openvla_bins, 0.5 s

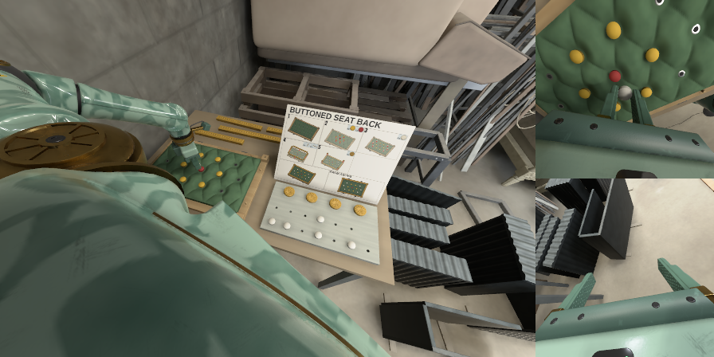R 398 789 450, 71 22 67, 10 91 -40, 110. L -276 -57 691, 0 58 81, 49 71 -51, 23. Base. Head 43 54. Camera 1481, 0 -58 -81

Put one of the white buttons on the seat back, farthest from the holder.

128 128 128 128 128 128 255 41 96 151 128 128 128 0 128 128 128 128 128
